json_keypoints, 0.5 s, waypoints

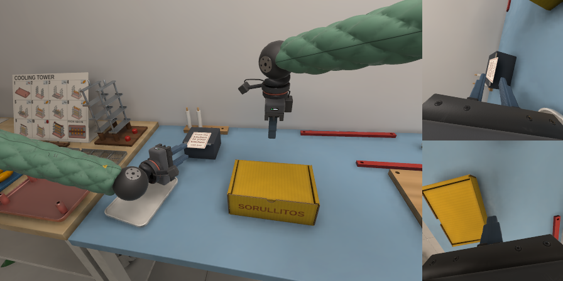R 873 -118 958, 1 0 -100, 100 8 1, 0. L 828 158 888, 95 -28 -16, -17 -1 -98, 30. Camera 304 -144 1310, 78 30 -55, 30 -95 -9
{"right": {"points": [872.5, -118.4, 1077.5, 863.4, -118.8, 957.5, 883.3, -117.2, 957.6]}, "left": {"points": [714.3, 191.5, 907.7, 823.5, 157.8, 863.4, 832.3, 158.4, 912.6]}}

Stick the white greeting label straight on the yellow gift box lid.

{"right": {"points": [873.7, -122.5, 1075.1, 864.3, -122.8, 955.1, 884.3, -121.2, 955.2]}, "left": {"points": [716.1, 188.4, 906.5, 825.2, 154.5, 862.2, 833.9, 155.2, 911.4]}}
